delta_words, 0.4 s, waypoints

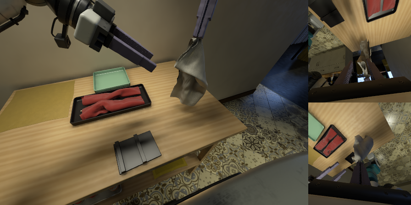R 122 98 358, -20 91 -36, 88 1 -47, 3. L -14 156 317, 78 62 11, -14 -1 99, 54. Base. Head -20 46. Camera 435, 0 72 70, 100 0 0

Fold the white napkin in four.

R down 1 near 3 ccw 6 close 2 L right 4 up 3 away 1 cw 1 B500500500
